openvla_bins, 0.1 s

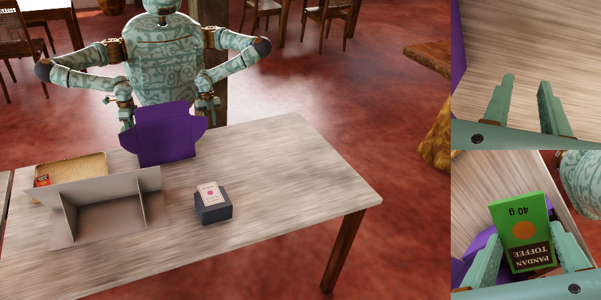R -422 -96 1501, -1 78 63, -3 -63 77, 54. L -70 -124 1602, 11 94 33, 94 -21 28, 28. Base. Camera 1020, 1 -77 -63

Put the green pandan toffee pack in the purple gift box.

147 135 129 129 114 116 107 128 128 128 128 128 128 65 128 128 128
